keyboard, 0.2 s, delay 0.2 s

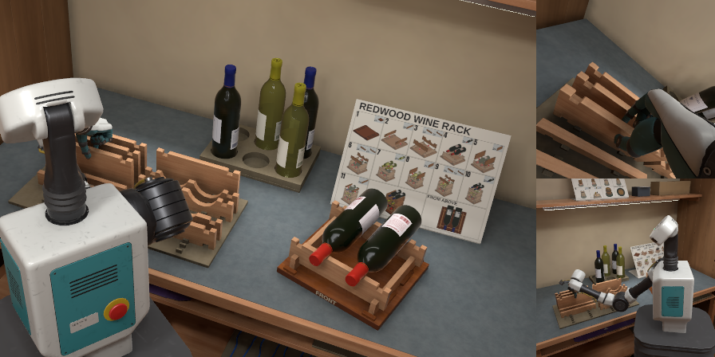R -361 1153 1568, 2 100 5, 32 -5 94, 11, tips 15 28 125, 15 65 125, 6 44 75, -10 40 66, -21 39 59. Base. Camera 1262, 6 61 79, 100 -10 0

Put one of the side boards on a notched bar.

> x11 thumb 0 4 0 index 0 -3 0
